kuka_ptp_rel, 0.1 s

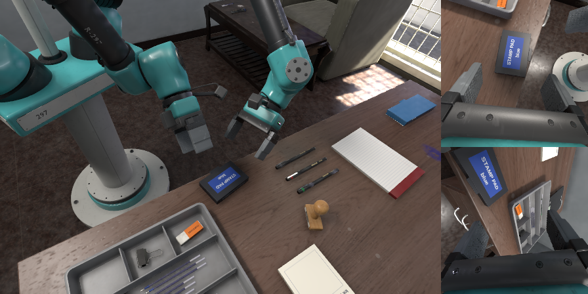R joints -20 51 124 -120 55 -119, 625 -33 129, 67 -30 -68, 64 -25 73, 94. L joints -3 60 75 36 55 56, 698 74 89, -7 -75 -66, -97 20 -12, 94. Camera 869 -302 551, -36 54 -76, 81 58 4

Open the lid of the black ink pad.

R: PTP_REL {A1 1.05, A2 2.20, A3 -0.78, A4 -5.21, A5 1.47, A6 1.87}
L: PTP_REL {A1 0.01, A2 1.67, A3 -1.42, A4 1.61, A5 1.08, A6 -1.48}
